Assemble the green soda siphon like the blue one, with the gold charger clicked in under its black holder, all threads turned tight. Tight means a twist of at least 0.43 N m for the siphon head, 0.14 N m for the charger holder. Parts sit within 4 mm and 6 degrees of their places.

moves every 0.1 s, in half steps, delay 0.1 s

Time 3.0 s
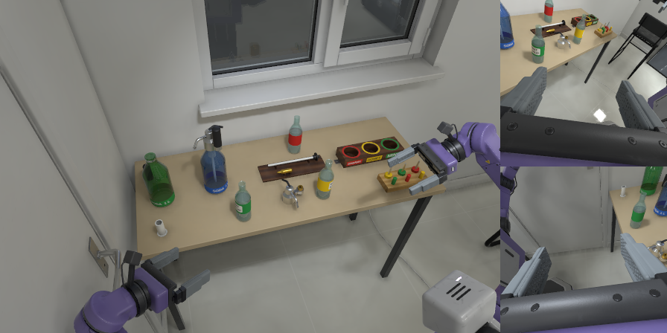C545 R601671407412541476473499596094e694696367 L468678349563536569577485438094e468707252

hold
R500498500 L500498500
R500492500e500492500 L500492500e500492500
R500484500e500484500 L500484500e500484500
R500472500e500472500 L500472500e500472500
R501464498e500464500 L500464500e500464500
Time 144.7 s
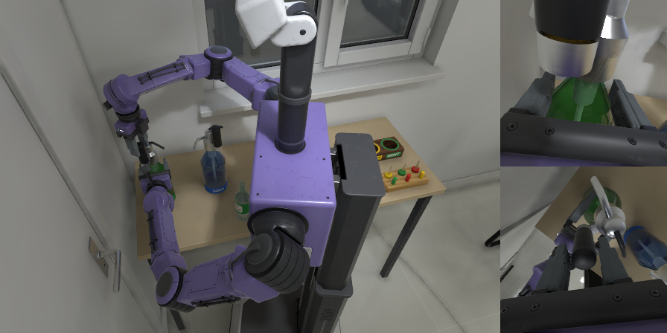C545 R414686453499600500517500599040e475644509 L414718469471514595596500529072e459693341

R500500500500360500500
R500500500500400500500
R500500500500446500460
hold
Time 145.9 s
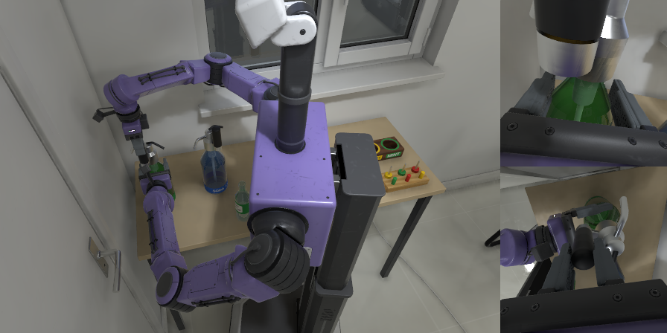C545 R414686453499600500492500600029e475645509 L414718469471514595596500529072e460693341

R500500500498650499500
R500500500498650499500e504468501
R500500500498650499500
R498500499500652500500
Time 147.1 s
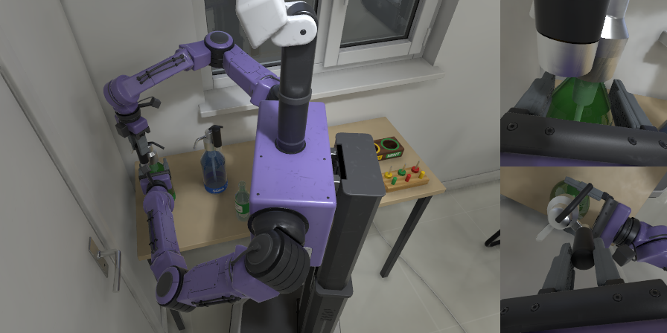C545 R414686453500600500563500422029e477628508 L414718469471514595596500529072e459693341

R497500500499652502500e506466492
R497500500499650502500
R497500500500650500500e505462487
R497500500500650500500
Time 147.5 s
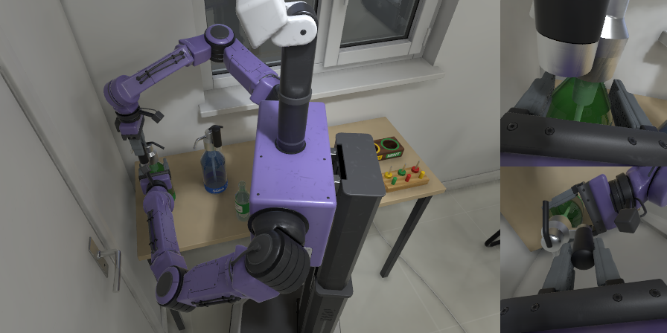C545 R414686453500600500483500401029e478622506 L414718469471514595596500529072e459693341

R497500500499642502500e505464487
R497500500499612502500
R499500502499578502500
R499500502500552500500
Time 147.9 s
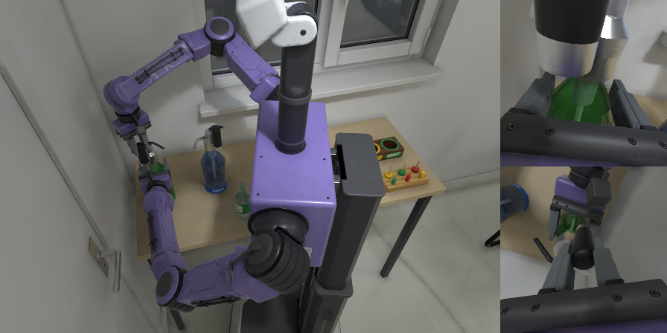C545 R414686453500600500421500439029e479617504 L414718469471514595596500529072e459693341

R499500502500542500500
R499500502499538502500e502494497
R499500502499536502500
R499500502499526502500
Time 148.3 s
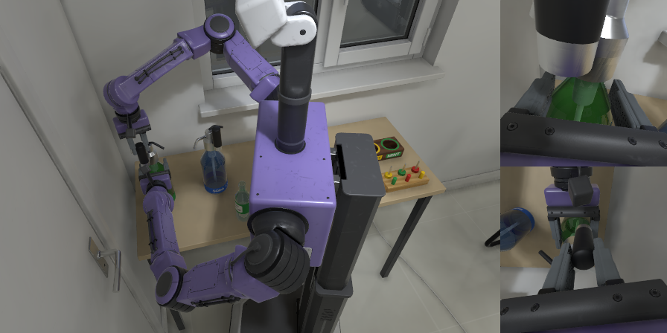C545 R414686453500600500409500459029e479615503 L414718469472514595596500529072e459693341

hold
R499500502500506500500
hold
hold
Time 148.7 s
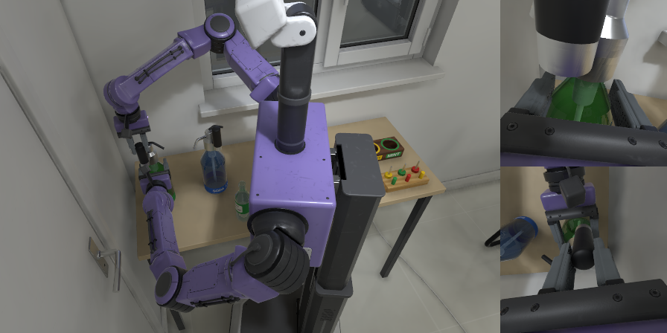C545 R414686453500600500406500467029e479614503 L414718469472514595596500528072e459693341

R500500500500502500500
R500500500500508500500
R500500500500514500500
hold
hold
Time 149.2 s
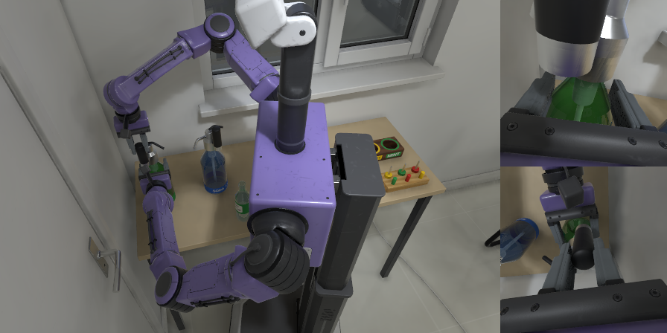C545 R414686453500600500404500471029e479614503 L414718469472514595596500528072e459693341

L499502502500498500490
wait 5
L500500500500500500500
hold
hold
hold
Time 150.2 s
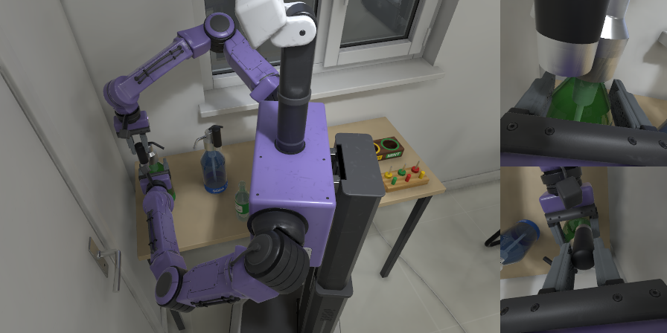C545 R414686453500600500404500472029e479614502 L414718469472514595596500529072e459693341

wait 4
R499500502500502500522 L500500500500500500522
hold
hold
hold
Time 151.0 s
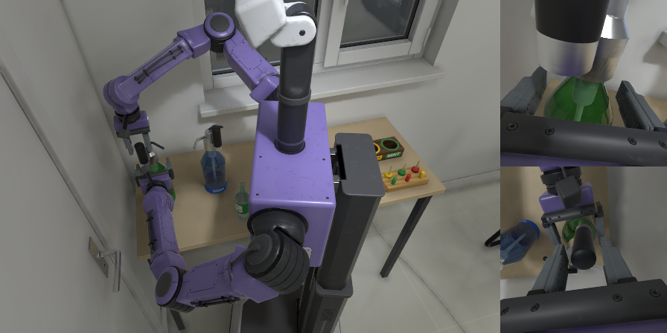C545 R413686453500600500404500473051e479614502 L414718469472514595596500529094e459693341

L501498496
L507498478
R501494498 L514496453
R501478498 L525492416
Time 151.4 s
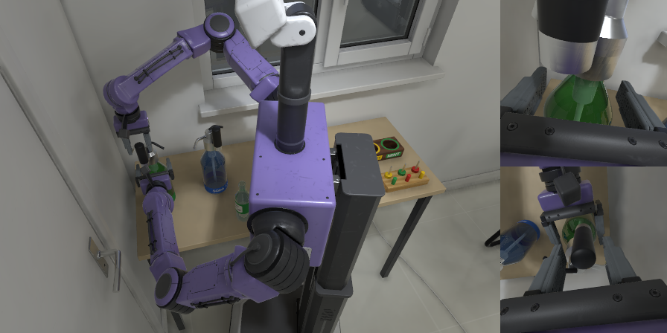C545 R413686453500600500404500473051e479614502 L415718467472514595596500529094e459694337

R502456497 L536478386
R505424497 L549452373
R520404490e527466498 L560422374500500500500
R561412484e547466514 L568392391
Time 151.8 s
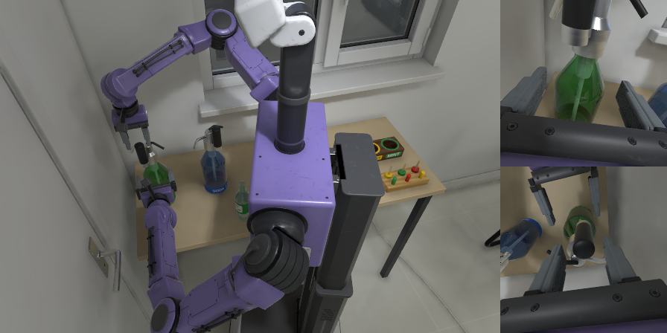C545 R414676453500600500404500473051e482609502 L421712448471514595596500529094e461693316

R604440480e564476532 L570372407
R627474490e575488546 L565366429
R623496502e575504551 L559376447
R590512517 L545402469
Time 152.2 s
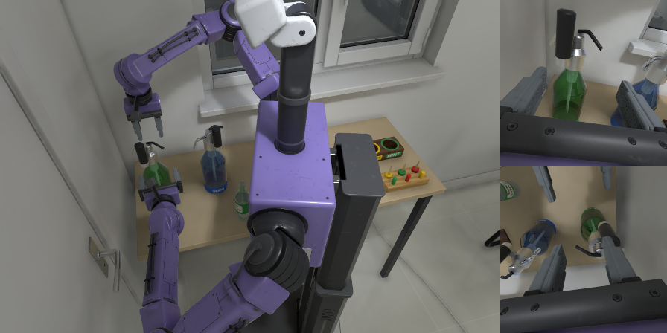C545 R431669450499600500404499473051e493607508 L432691434471514595596500529094e460681299

R557518522 L527430485
R526516518 L512458497
hold
hold
